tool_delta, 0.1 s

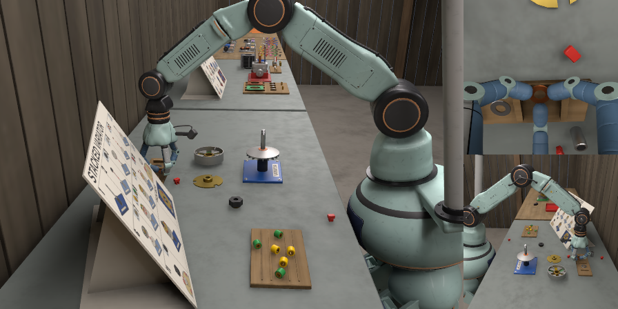R -195 493 1111, 0 100 0, -57 0 -82, 20, tips 0 -19 132, 15 9 133, -15 8 132. Base. Camera 512, 0 37 93, 100 0 0

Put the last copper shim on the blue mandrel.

R508493468501500502485t500502498i495497497m504498497
